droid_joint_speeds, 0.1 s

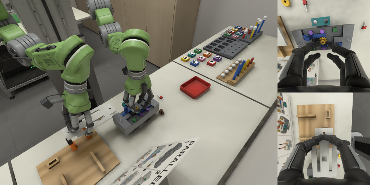R joints -14 -20 79 50 100 148 -53, 477 -181 145, 0 -33 -94, -100 0 0, 0, tips 18 -6 144, 18 4 145, -18 46 147, -18 -44 146. L joints -17 8 42 62 123 146 43, 533 49 116, 0 -3 -100, 12 99 -3, 17, tips 18 17 146, 18 -17 146, -18 -17 147, -18 17 146. Torso joints 745. Base. Camera 857 -203 582, -56 45 -69, 66 75 -6

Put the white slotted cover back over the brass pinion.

[0.00, 0.00, 0.01, 0.00, -0.01, 0.01, 0.00, 1.00, 0.000, 0.000, 0.000, 0.000, 0.000, 0.000, 0.000, 0.000, 0.000, 0.000, 0.000, 0.000, 0.35, -0.66, 0.60, 0.22, -0.30, 0.37, -0.49, 0.86, 0.000, 0.000, 0.000, 0.000, 0.000, 0.000, 0.000, 0.000, 0.000, 0.000, 0.000, 0.000, -0.001, 0.000, 0.000, 0.00]
